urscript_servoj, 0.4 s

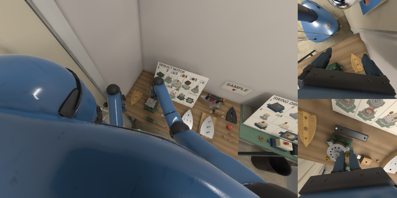R joints -42 29 66 0 -96 -167, 474 138 135, 0 -1 -100, 49 -87 1, 16. L joints 32 -14 125 0 -111 -70, 299 352 156, 1 0 -100, 61 79 0, 94. Torso joints 817. Base. Camera 88 28 903, 41 19 -89, 42 -91 0
servoj([-0.7331, 0.5129, 1.1598, -0.0053, -1.6788, -2.9191]) # right
rq_move(211) # right
servoj([0.5596, -0.2498, 2.1882, 0.0052, -1.9339, -1.2149]) # left
rq_move(1) # left
set_torso([0.817])
set_base([0.000, 0.000, 0.0000])

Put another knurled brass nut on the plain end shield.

servoj([-0.7302, 0.5101, 1.1115, 0.0006, -1.6206, -2.9287]) # right
rq_move(234) # right
servoj([0.5617, -0.2487, 2.1866, 0.0062, -1.9341, -1.2167]) # left
